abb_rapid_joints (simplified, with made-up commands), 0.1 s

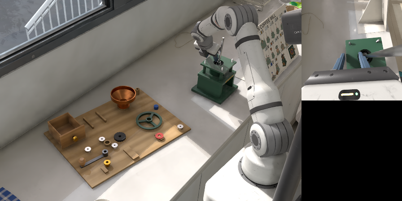R joints 30 45 85 -45 39 -91, 602 -431 179, 4 -54 -84, -100 -8 0, 43. Torso joints 536. Base. Camera -281 953 1233, 52 -57 -64, -73 -69 2
MoveAbsJ [30.3,45.4,85.3,-45.4,38.6,-91.1], v10, fine, tool0;
g_MoveTo 43.0;
Set_torso [536.2];
Set_base [0.0,0.0,0.0];

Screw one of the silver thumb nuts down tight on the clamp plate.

MoveAbsJ [29.2,42.1,86.7,-43.8,40.6,-92.2], v150, fine, tool0;
Set_base [-0.2,0.0,0.0];
